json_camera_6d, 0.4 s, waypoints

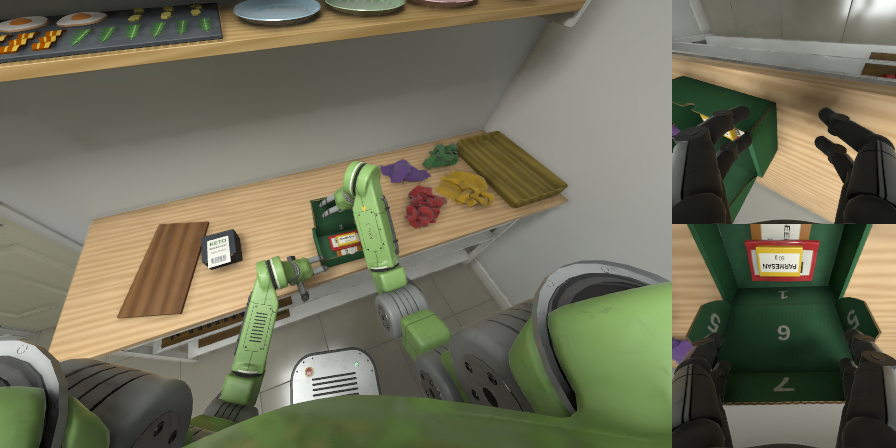R 28 -64 763, -13 14 98, -96 24 -16, 126, tips 18 -74 146, 18 74 146, -18 74 147, -18 -74 147. L -88 161 789, 28 15 95, -88 44 19, 74, tips 18 45 147, 18 -45 147, -18 -46 147, -18 45 146. Base. Camera 1665, 0 -57 -82
{"right": {"position": [0.028, -0.064, 0.763], "rotation": [0.255, 0.961, -0.108, -0.958, 0.237, -0.159], "gripper": 0.126, "thumb": [0.018, -0.074, 0.146], "index": [0.018, 0.074, 0.146], "middle": [-0.018, 0.074, 0.147], "ring": [-0.018, -0.074, 0.147]}, "left": {"position": [-0.088, 0.161, 0.789], "rotation": [0.388, 0.887, -0.249, -0.879, 0.437, 0.189], "gripper": 0.074, "thumb": [0.018, 0.045, 0.147], "index": [0.018, -0.045, 0.147], "middle": [-0.018, -0.046, 0.147], "ring": [-0.018, 0.045, 0.146]}, "base": [0.000, 0.000, 0.000]}

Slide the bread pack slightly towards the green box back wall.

{"right": {"position": [0.049, 0.007, 0.765], "rotation": [0.271, 0.933, -0.235, -0.958, 0.239, -0.157], "gripper": 0.126, "thumb": [0.018, -0.073, 0.147], "index": [0.018, 0.075, 0.147], "middle": [-0.018, 0.074, 0.147], "ring": [-0.018, -0.074, 0.147]}, "left": {"position": [-0.088, 0.165, 0.795], "rotation": [0.386, 0.885, -0.259, -0.885, 0.435, 0.165], "gripper": 0.075, "thumb": [0.018, 0.045, 0.147], "index": [0.018, -0.045, 0.147], "middle": [-0.018, -0.037, 0.148], "ring": [-0.018, 0.046, 0.146]}, "base": [0.000, 0.000, -0.001]}
